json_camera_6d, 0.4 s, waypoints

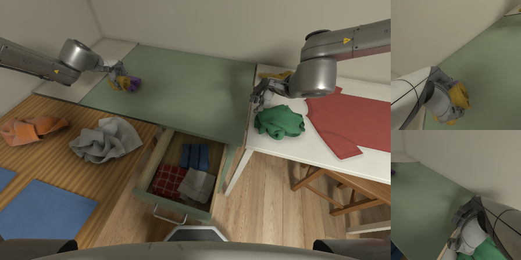R 220 -94 617, -26 56 79, 8 -80 59, 34, tips 14 25 134, 25 76 135, 7 76 135, -11 76 132. L -331 -212 761, 1 55 83, -25 81 -53, 25, tips 15 -28 134, 25 -68 135, 6 -71 135, -11 -64 131. Base. Head 0 53. Camera 1379, 0 -59 -80
{"right": {"position": [0.220, -0.094, 0.617], "rotation": [-0.962, -0.220, -0.160, 0.085, -0.801, 0.592], "gripper": 0.034, "thumb": [0.014, 0.025, 0.134], "index": [0.025, 0.076, 0.135], "middle": [0.007, 0.076, 0.135], "ring": [-0.011, 0.076, 0.132]}, "left": {"position": [-0.331, -0.212, 0.761], "rotation": [0.969, 0.199, -0.148, -0.247, 0.811, -0.531], "gripper": 0.025, "thumb": [0.015, -0.028, 0.134], "index": [0.025, -0.068, 0.135], "middle": [0.006, -0.071, 0.135], "ring": [-0.011, -0.064, 0.131]}, "base": [0.000, 0.000, 0.000], "head": [0.000, 0.930]}

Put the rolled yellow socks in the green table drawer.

{"right": {"position": [0.221, -0.094, 0.616], "rotation": [-0.962, -0.221, -0.161, 0.085, -0.802, 0.592], "gripper": 0.034, "thumb": [0.014, 0.026, 0.134], "index": [0.025, 0.076, 0.135], "middle": [0.007, 0.077, 0.136], "ring": [-0.011, 0.076, 0.132]}, "left": {"position": [-0.211, -0.121, 0.700], "rotation": [0.992, 0.098, -0.081, -0.126, 0.831, -0.542], "gripper": 0.023, "thumb": [0.015, -0.030, 0.134], "index": [0.024, -0.068, 0.135], "middle": [0.006, -0.072, 0.135], "ring": [-0.011, -0.064, 0.131]}, "base": [0.000, 0.000, 0.001], "head": [0.001, 0.931]}
